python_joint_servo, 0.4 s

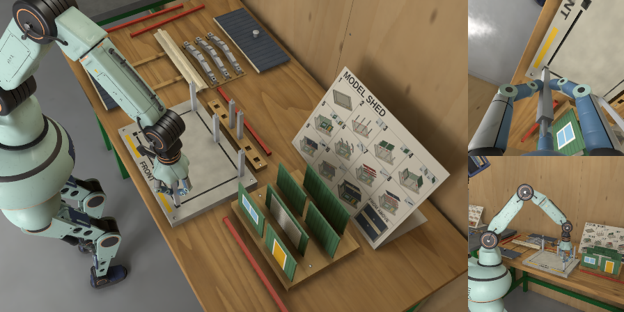R joints 53 27 103 9 46 -63, 287 -396 97, 1 0 -100, 100 6 1, 12, tips 0 -14 146, 12 7 146, -12 7 146. Torso joints 285. Base. Camera 107 -1098 1218, 27 53 -81, 89 -45 0
arm.servo_j([0.930, 0.475, 1.796, 0.150, 0.798, -1.095])
arm.gripper.move(0.012)
arm.move_thumb(0.000, -0.014, 0.146)
arm.move_index(0.012, 0.007, 0.146)
arm.move_middle(-0.012, 0.007, 0.146)
torso.move(0.285)
base.move(0.000, 0.000, 0.000)

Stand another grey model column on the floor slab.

arm.servo_j([0.928, 0.491, 1.803, 0.153, 0.775, -1.098])
arm.gripper.move(0.000)
arm.move_thumb(0.000, -0.004, 0.141)
arm.move_index(-0.001, 0.001, 0.139)
arm.move_middle(0.001, 0.000, 0.139)
